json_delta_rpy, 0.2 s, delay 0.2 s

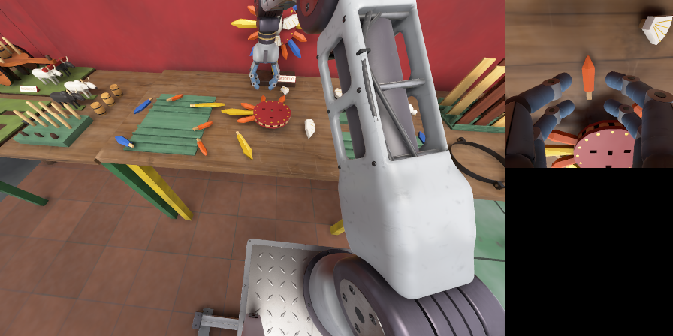R 994 216 919, 0 0 -100, 2 -100 0, 37, tips 19 -26 147, 18 27 147, -18 27 147, -18 -27 146. Base. Camera 306 197 1299, 56 6 -83, 10 -100 0

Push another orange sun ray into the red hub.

{"arm": {"position": {"x": -2.9, "y": 0.4, "z": -18.7}, "grip": 0.27, "thumb": {"thumb_x": 0.0, "thumb_y": 2.2, "thumb_z": -0.3}, "index": {"index_x": 0.0, "index_y": -3.9, "index_z": -0.6}, "middle": {"middle_x": 0.0, "middle_y": -3.2, "middle_z": -0.3}, "ring": {"ring_x": 0.0, "ring_y": 2.9, "ring_z": -0.3}}}
